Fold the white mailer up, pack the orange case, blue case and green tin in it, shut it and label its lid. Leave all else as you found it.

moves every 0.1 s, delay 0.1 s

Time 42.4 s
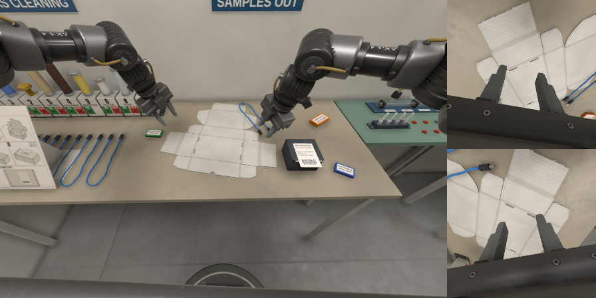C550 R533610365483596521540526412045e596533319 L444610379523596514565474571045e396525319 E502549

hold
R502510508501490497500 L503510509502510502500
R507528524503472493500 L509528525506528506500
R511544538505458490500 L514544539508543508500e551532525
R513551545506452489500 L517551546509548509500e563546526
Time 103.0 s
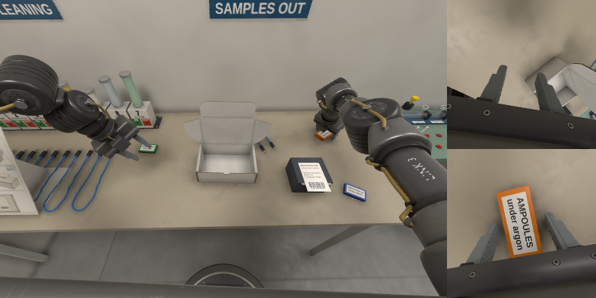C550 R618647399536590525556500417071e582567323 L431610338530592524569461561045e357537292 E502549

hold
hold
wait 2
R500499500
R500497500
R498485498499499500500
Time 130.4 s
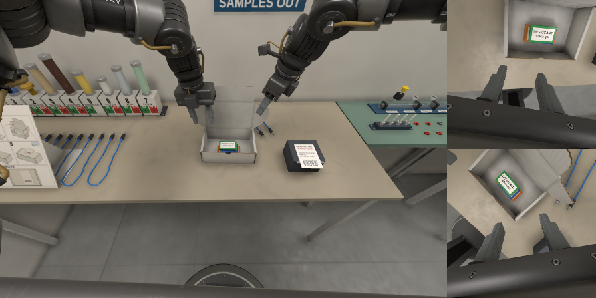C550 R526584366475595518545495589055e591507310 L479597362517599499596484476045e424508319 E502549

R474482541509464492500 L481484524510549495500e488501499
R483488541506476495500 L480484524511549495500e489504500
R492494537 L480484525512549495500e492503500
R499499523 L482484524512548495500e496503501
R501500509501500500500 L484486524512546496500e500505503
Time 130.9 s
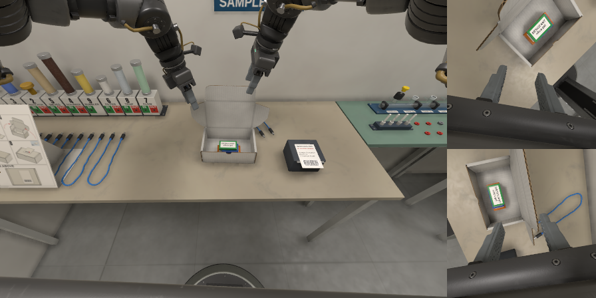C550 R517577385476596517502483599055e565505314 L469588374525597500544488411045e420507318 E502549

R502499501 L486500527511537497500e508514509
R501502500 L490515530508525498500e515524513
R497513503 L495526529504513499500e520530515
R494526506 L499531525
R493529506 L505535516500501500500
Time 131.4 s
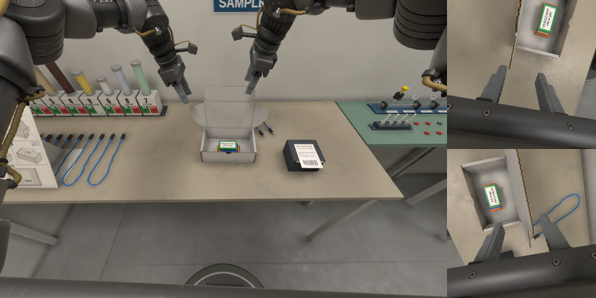C550 R516580387477596518502482598055e563507316 L464593388529596499498500400045e424516323 E502549

R495522504 L508535507
R497512501 L509530501
L507523499
L505513499
L502506500
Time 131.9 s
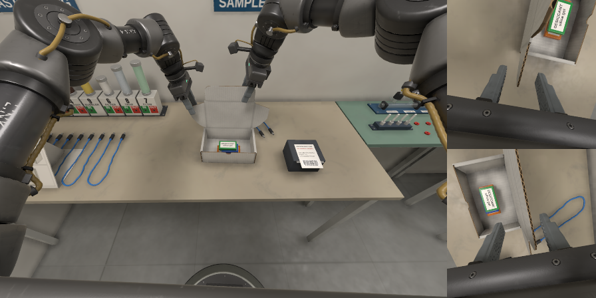C550 R514588388476596518502483598055e561513318 L467607391529596499498500400045e429527327 E502549

hold
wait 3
R500500500500500500460 L500499500500500500460
R500500500500500500460 L500500500500500500460
R500500500500500500460 L500500500500500500460
R500500500500500500460 L500500499
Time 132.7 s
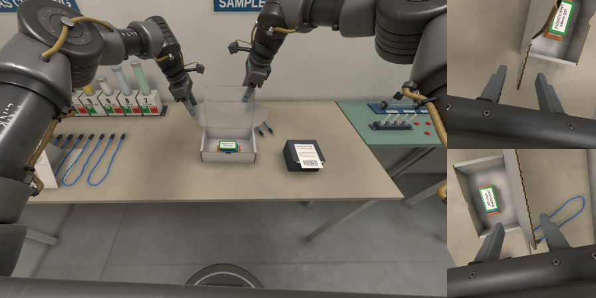C550 R514588388476596518502482598050e561513318 L467608391529596499498500400044e429528327 E502549

R500500500500500500465 L500499499500500500470
hold
hold
L500500500
R500500499502500500500
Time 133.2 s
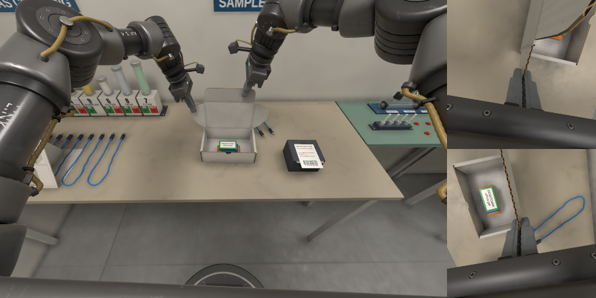C550 R514588388476596517502483598002e561513318 L467608391529596499498500400002e429528327 E502549

R500502497512500499500
R500504494523500499500
R501506491533500499500
R500507490538500499500
R500509490541499499500
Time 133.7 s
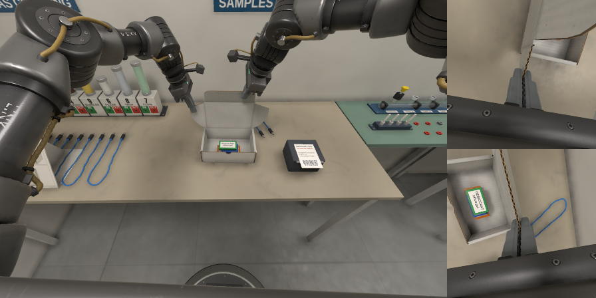C550 R514589387478588542502457590002e573510316 L467608391529596500498501400002e429528328 E502549

R500511491541499499500
R499511492538499499500e502528512
R499510494532500499500e504541516
R499506497520500500500e508536512
R500503499508500500500e511524506
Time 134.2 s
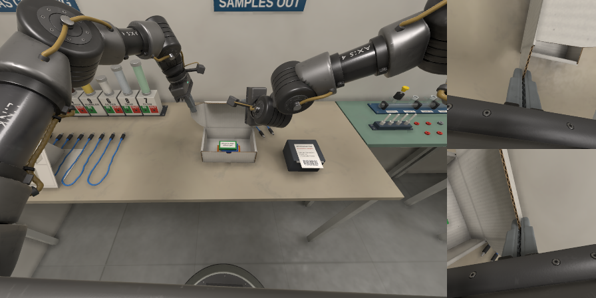C550 R514593382478542588501410544002e580519319 L467608391528596500498500400002e430528327 E502549

R499498503486500500500e519512499
R499493506467500501500e524508496
R501491509456500502500e511502498
R501492509456501502500e491495501
R501495506470501502500
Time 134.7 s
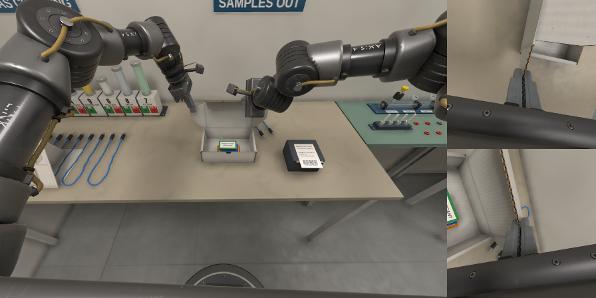C550 R514591384478566572500426568002e587525320 L467608391529596500498500400002e429528328 E502549

hold
hold
hold
hold
R500500500500500500500
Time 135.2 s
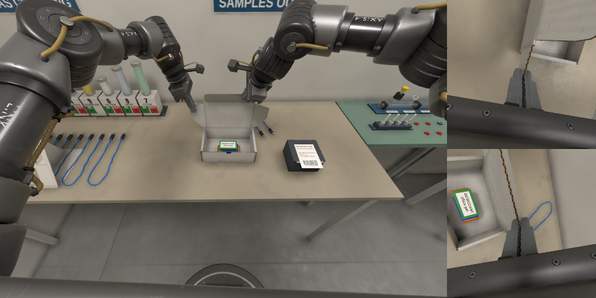C550 R514589385477582553502446584002e583523320 L467608391529596500498500400002e429528327 E502549

hold
hold
hold
R500500500500500500500
hold
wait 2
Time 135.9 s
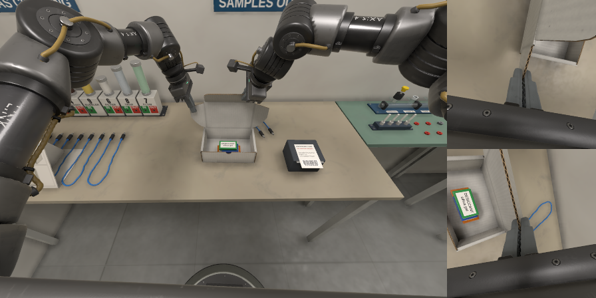C550 R514589385478582553501446584002e583523320 L467608391529596499498500400002e429528327 E502549

R500500500500500500540
R500501499500500501540
R500501499499500501540
R500501499499500501540
R500500500500500500526
R500500500500500500500
hold
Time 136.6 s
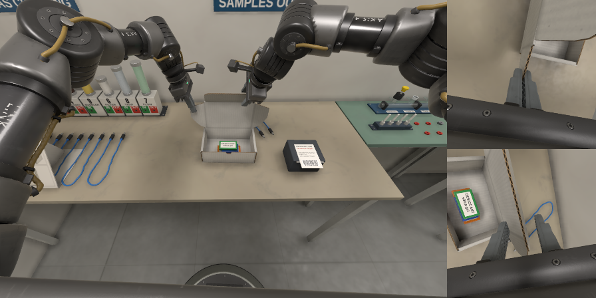C550 R514589385477582552502447585045e583523320 L467608391529596499498500400002e429528327 E502549

hold
R503499499
R517499499499500500500
R533498500497500500500
R547498502490500501500
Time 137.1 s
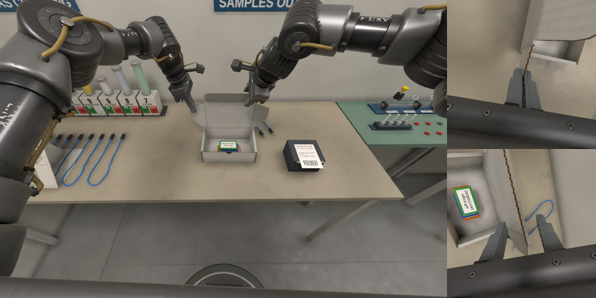C550 R518589385477583551502448585045e585523319 L467608391529596499498500400002e430528327 E502549

R551499503483500503500
R538506505479499503500e501498499
R521514505479499503500e480496506
R510518506479499502500e465498510
R509518505480500502500
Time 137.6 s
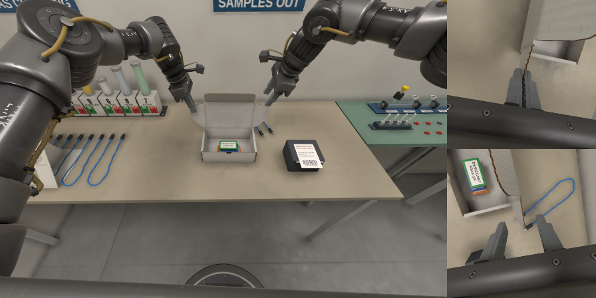C550 R536592387473593525502475597045e590523318 L467608391529596499498500400002e429528327 E502549

R511519504480500502500
R507520504484500502500
R497523504492500501500
R492526501
R493523499
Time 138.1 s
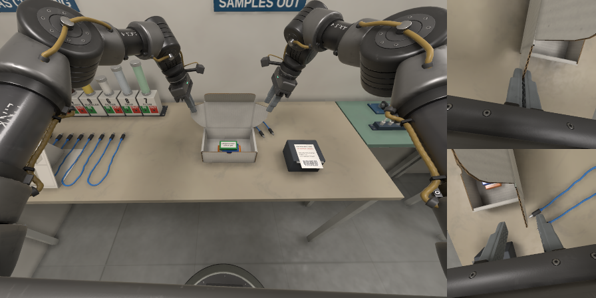C550 R538603389471596501502500600045e569530324 L467608391529596499498500400002e429528327 E502549

R496514500
hold
hold
hold
hold
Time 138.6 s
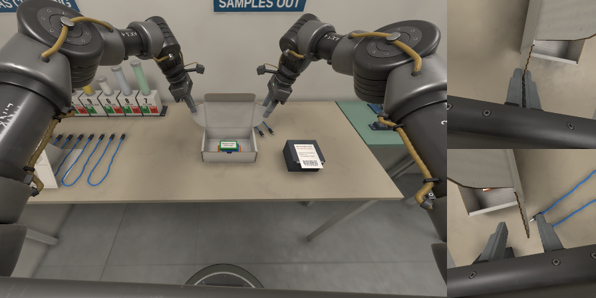C550 R536608389471596501502500600045e568534325 L467608391529596499498500400002e429528327 E502549

R500500500500500500496 L500500500500500500506
hold
R500500500500500500496
hold
R500500499500500500496
hold
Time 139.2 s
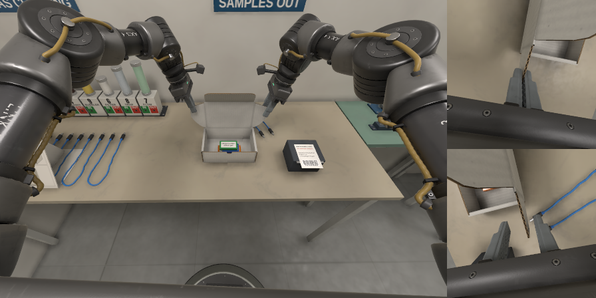C550 R536608389471596501502500600038e568534325 L467608391529596499498500400002e429528327 E502549

R500500500500500500496
hold
R500500500500500500496
hold
R500500500500500500496
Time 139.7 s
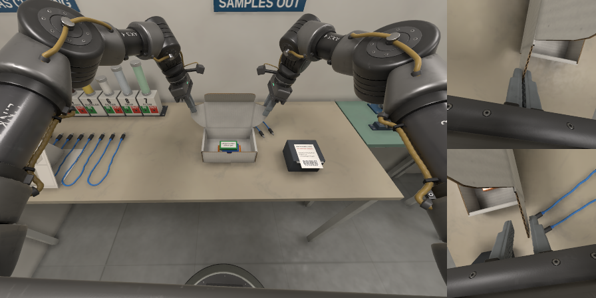C550 R536608389471596501502500600026e568534325 L467608391529596499498500400002e429528327 E502549

hold
R500500500500500500496
hold
R500499499500500500496
hold
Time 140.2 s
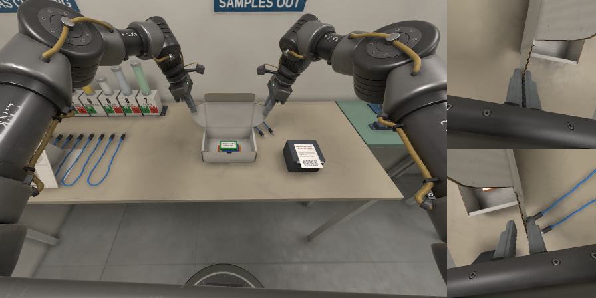C550 R536608389471596501502500600018e568534325 L467608391529596499498500400002e429528327 E502549

R500499500500500500497
hold
R500500500500500500497
hold
R500500500500500500497
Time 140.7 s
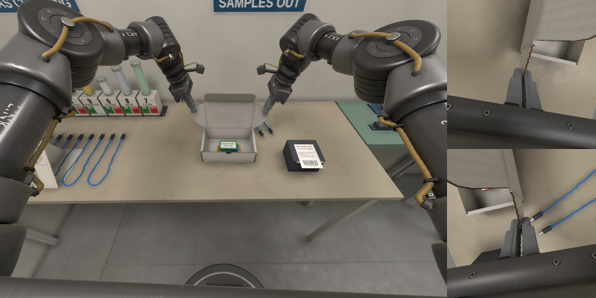C550 R536608389471596501502500600005e568534325 L467608391529596499498500400002e429528327 E502549

hold
hold
hold
hold
R500501500500500500506
R500502499500502500500 L500501499500499500500
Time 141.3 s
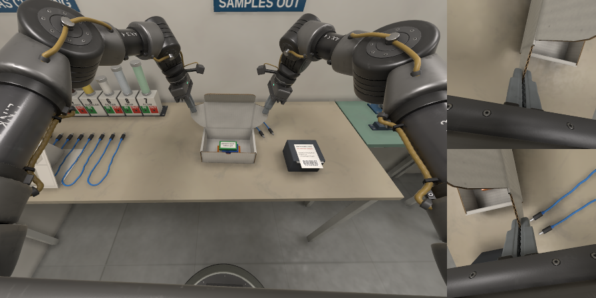C550 R536608389471596501502500600002e568534325 L467608391529596499498500400002e429528327 E502549

R499503495500513500500 L500502495500487500500
R498503490500528500500 L501502490500472500500
R495503486499541500500 L504502486500459500500
R492503484499548501500 L507502484500452499500
R489503485500553501500 L510502484500448499500
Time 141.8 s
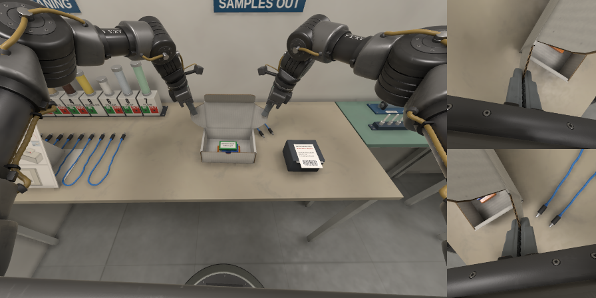C550 R535608386474596513542499591002e581534324 L468608387526596512538501407002e419527327 E502549

R486503486502554501500e511507498 L513503484501447498500
R483503487503554503500e496500501 L515503486502446497500
R482504488504553504500e483492503 L517503487503447496500
R482505490505546506500e482493503 L518504489504454493500
R483506490508536508500e486493502 L517505490507464492500
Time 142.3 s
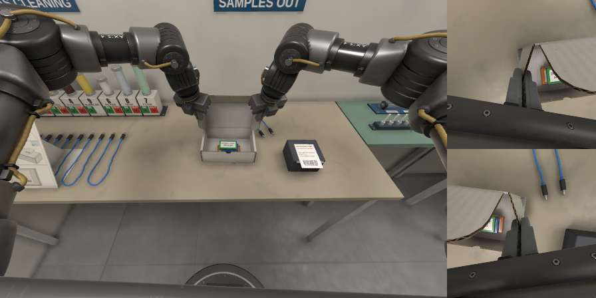C550 R528609379493594534597499524003e585535323 L474609380509594534596501472002e416529326 E502549

R488510488515521507500e500499500 L512509487514479492500
R493514484522508505500e507507500 L507513483522493494500
R496518480527501502500 L504517480527500496500e495513502
R497520480529499501500 L502519480529501497506
R498520482528499500500e479518507 L501520483528501498500e525521506
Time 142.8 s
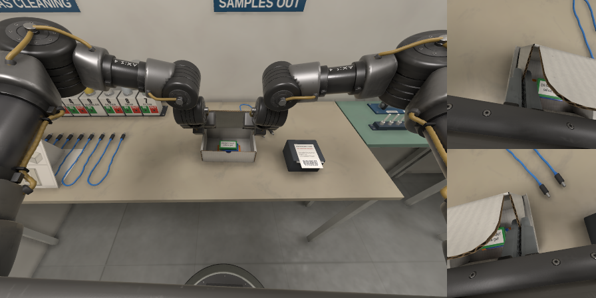C550 R525614372498576564600504498003e583536323 L478614373505576564600496497003e419533328 E502549

R500519485525499500500e460511508 L500519486525502499500e543517506
R500513490518498499500e461504506 L499513490517502501500e542508502
R501506495509497498500e475499502 L498506494509502502500e529500500
R502502497 L498502498e512497499
R501501499501499500500
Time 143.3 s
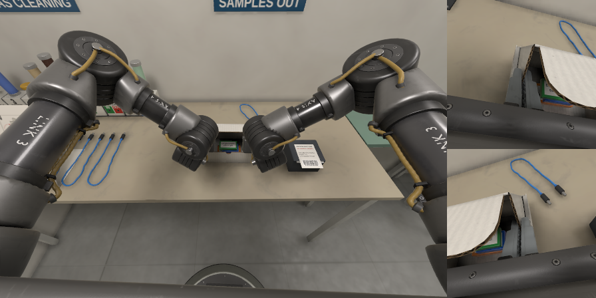C550 R525620367498553585600501501003e567540326 L477620368505553585600499494003e436539329 E502549

hold
hold
R500500499
hold
L500500499
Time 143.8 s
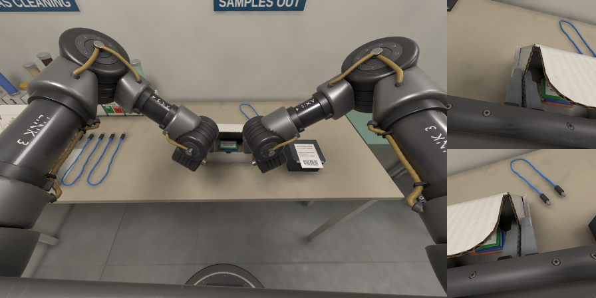C550 R526620367499553585600501501003e567540326 L477620368505553585600499494003e437538329 E502549

hold
hold
R500500499500501500490e494497500 L500500499500500499515
Re488494500 Le503494499
R500500500500502499500e486492499 Le506492499
R500500500500501499500e486492499 L499498496e508488497
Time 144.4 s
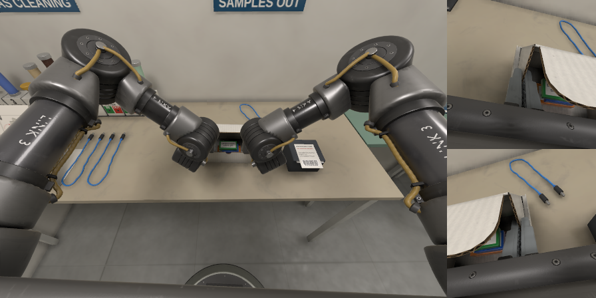C550 R526621366500553585600500500002e564539326 L477621368505553585600499494003e438538329 E502549

R500500500500501499500 L499491486498499497500e514481495
L495484476495497495500e512474493
L481480476490497493500e470471495
L465482483486499491500
L457484495483501491500
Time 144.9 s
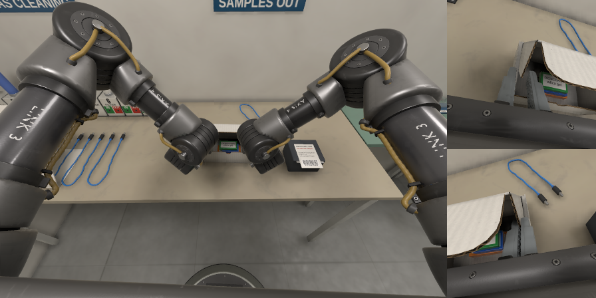C550 R525621367502553585600499499002e559537326 L474616360506558581600493497018e438528327 E502549

R497501499501500500500e495500500 L459484504482503492500
R499502499e489498499 L465481511480504493500
R501504498503500500500e484500499 L480477522475506493500e428504470
R502505497503500500500e482503499 L496474533470508493500e468502485
R501507497503500500500e481504499 L518484537469508494500
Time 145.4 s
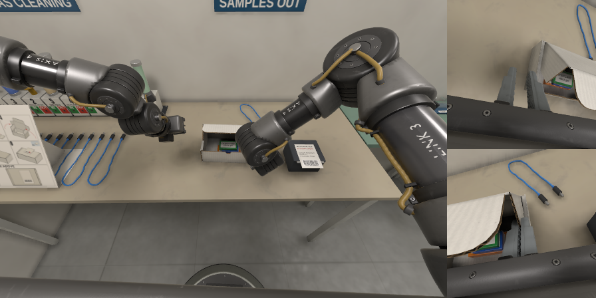C550 R526621366502551586600498499002e557536325 L457607363518580558598480498018e390524316 E502549

R501507498503500501500e483505499 L537500534471508495500
R501507498e486505499 L551513528473508496500
R501506499500500500500e490501499 L557518522477507496500
R501506499500500500500e493499499 L560523516480506497500
Re495500499 L566522513486504498500
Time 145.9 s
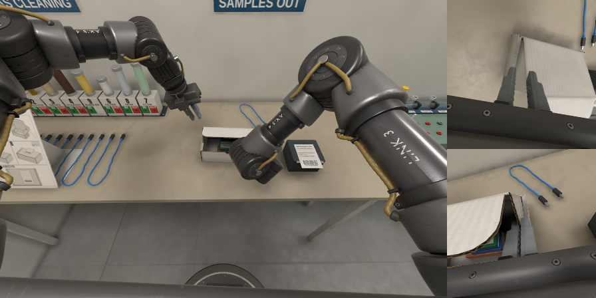C550 R525623366502545589600498499002e546539325 L474607379530595511595470497018e412528325 E502549

L574520512491502499500
R501504499 L562518506496501500500
L539519500
L515517499
L502513501
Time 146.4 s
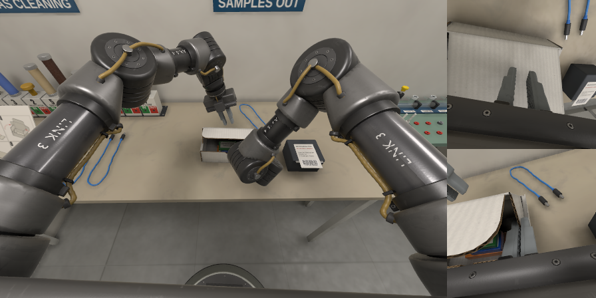C550 R525623365501544590600499499002e543539324 L503617382532595495595468497018e451540328 E502549

L499508502
hold
hold
L499505501
hold
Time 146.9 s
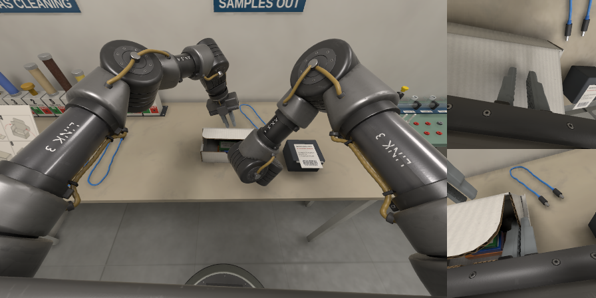C550 R526624366502544590600498499002e544540324 L504620382532595496595468497017e452542328 E502549

R500501501500500500500
hold
hold
hold
R500501501499500500516
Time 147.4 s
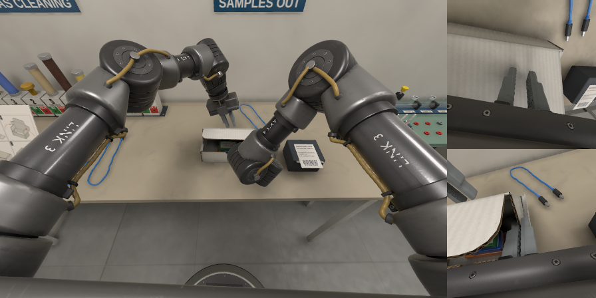C550 R526624365502543590600498499002e543540324 L504620382532595496595468497017e452542328 E502549

R500501500498500500500
R500502499497500501500
hold
R501501500
hold
